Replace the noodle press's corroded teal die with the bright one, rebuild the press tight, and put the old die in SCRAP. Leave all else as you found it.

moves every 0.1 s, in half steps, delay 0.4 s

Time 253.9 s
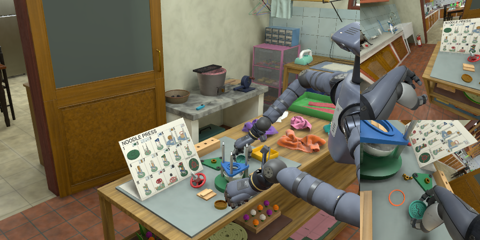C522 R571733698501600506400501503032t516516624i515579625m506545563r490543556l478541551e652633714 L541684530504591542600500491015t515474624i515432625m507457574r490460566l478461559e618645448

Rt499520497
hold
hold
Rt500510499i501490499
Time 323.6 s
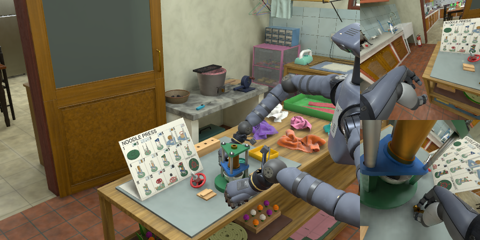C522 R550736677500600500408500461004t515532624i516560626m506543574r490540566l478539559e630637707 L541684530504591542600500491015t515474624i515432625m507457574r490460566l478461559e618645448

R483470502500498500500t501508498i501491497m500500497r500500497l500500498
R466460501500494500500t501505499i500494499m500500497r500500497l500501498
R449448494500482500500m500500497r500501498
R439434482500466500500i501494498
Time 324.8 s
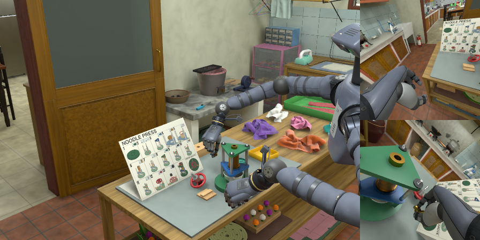C522 R532707666500600500449500414004t515533624i516559626m507544566r490542559l479541553e618636700 L541684530504591542600500491015t515474624i515432625m507457574r490460566l478461559e618645448

R530438425501416499500r500500499
R543446427501422499500
R552458441501436499500e484474479
R557472455501454499500e501478501
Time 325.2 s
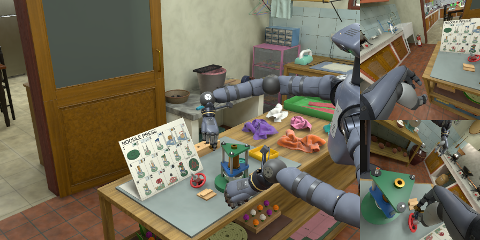C522 R531690649499600499515499401003t515534624i516559626m507545564r490543557l478542552e602631687 L541684530504591542600500491015t515474624i515432625m507457574r490460566l478461559e618645447

R554488471501472499500
R546498483500486500500
R529506493t501510497i502490496
R513510497t500507498i501493498
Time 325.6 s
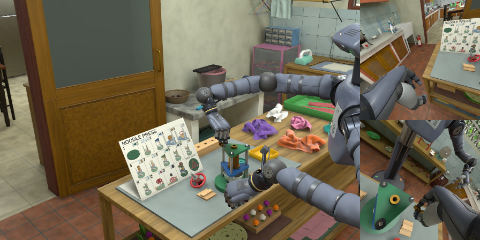C522 R541679635500600500563500423003t516534624i516559626m507545563r490543556l478542551e595625678 L541684530504591542600500491015t515474624i515432625m507457574r490460566l478461559e618645447

Rt500505498i501494498m500500501r500500501l501500501
R500502500m500500502r500499502l501499502
Rm500499503
R501500501
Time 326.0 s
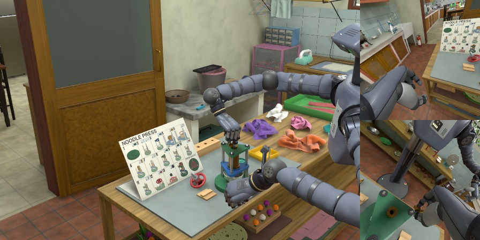C522 R549679631499600500571500429003t516534624i516559626m507545563r490543556l478542551e597624682 L541684530504591542600500491015t515474624i515432625m507457574r490460566l478461559e618645447

hold
hold
hold
hold
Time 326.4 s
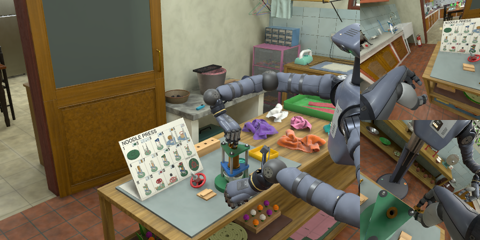C522 R549679631500600500571500429004t515533624i516559626m507544566r490542558l479541553e598625682 L541684530504591542600500491015t515474624i515432625m507457574r490460566l478461559e618645447

hold
R501510501495500497500
R501522504492500494500
R500524503
R500520500
R500514500
R500512500
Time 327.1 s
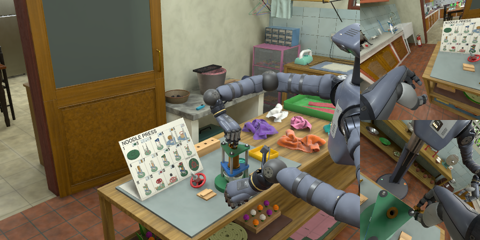C522 R550680631501600498571498429004t515533624i516559626m507544566r490542559l479541553e598626682 L541684530504591542600500491015t515474624i515432625m507457574r490460566l478461559e618645447

R500510500
R501508501
R501504501
hold
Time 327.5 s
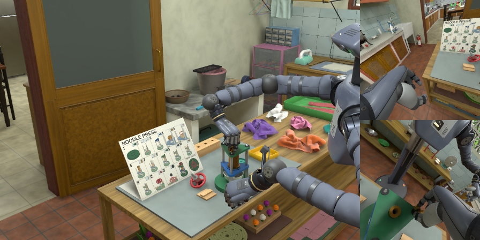C522 R550685631502600496571496429004t515533624i516559626m507544566r490542559l479541553e598629681 L541684530504591542600500491015t515474624i515432625m507457574r490460566l478461559e618645447

hold
R500502500500546500500e532496539
R500502500500594500500
R501500501499612501500t502507499r500500501l500500501e581492586
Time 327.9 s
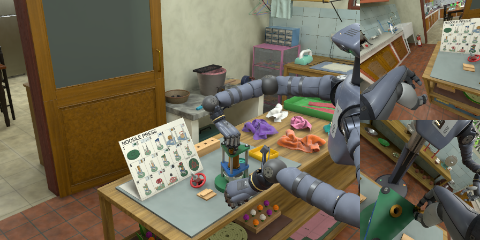C522 R550686631502600496571496429003t515533624i516559626m507544566r490542559l479541553e598630681 L541684530504591542600500491015t515474624i515432625m507457574r490460566l478461559e618645447

R503500500499612501500t504509498i501493498
R501500499499598501500t505510498i501492498m500501499r500501499l500500499
R499500496499584501500t505511497i501491497m500501498r500501498l500501498e551468540
R497500497499576501500t504511497i501489497r500501497e534452526
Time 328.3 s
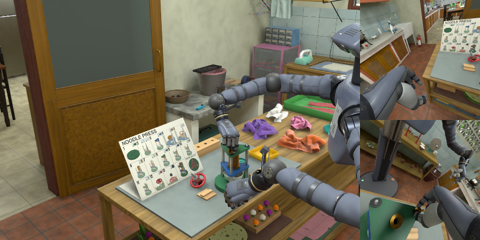C522 R549687631501600496533496406003t513533624i516558626m507544566r490542559l479541553e604630689 L541684530504591542600500491015t515474624i515432625m507457574r490460566l478461559e618645448

R500500500499566501500t504512496i501488496m500500498
R500500500499558501500l500500499
R500502500499554499500e500456497
R501502499499552499500t504512497
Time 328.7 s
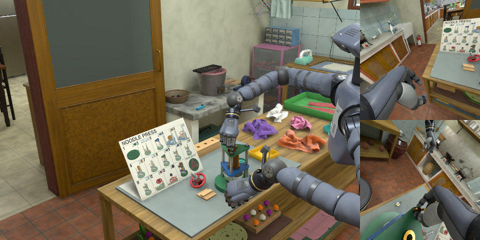C522 R549687631497600497463496407003t514534624i516559626m507545565r490543558l478541552e618625702 L541684530504591542600500491015t515474624i515432625m507457574r490460566l478461559e618645447

R501500499500554500500
R500500500500560500500
R499502501500564500500
R497500500500570500500e475520487
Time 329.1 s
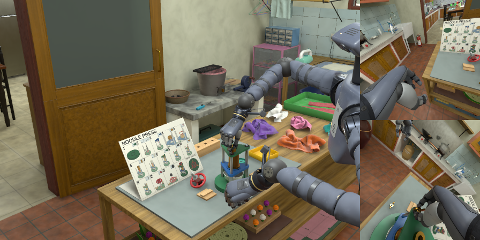C522 R549687631496600498427496432003t514534624i516558626m507545563r490543556l478542551e621615703 L541684530504591542600500491015t515474624i515432625m507457574r490460566l478461559e618645448

R497500500500588500500 Le500504500
R496502498500604500500e431522446
R497502500500612500500
R496500501501614499500e418518420
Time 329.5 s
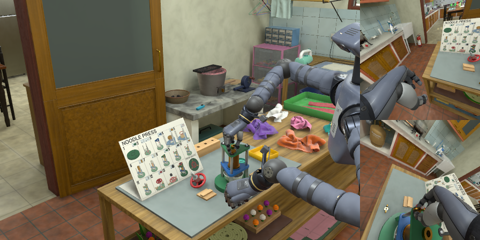C522 R550687631496600500404496471003t514534624i516559626m507545563r490543556l478541551e620616703 L541684530504591542600500491015t515474624i515432625m507457574r490460566l478461559e618645448

R499500501501614499500
R500502500501614499500e430496409
R501502501501614499500e440450406
R501500501501602499500e454438415
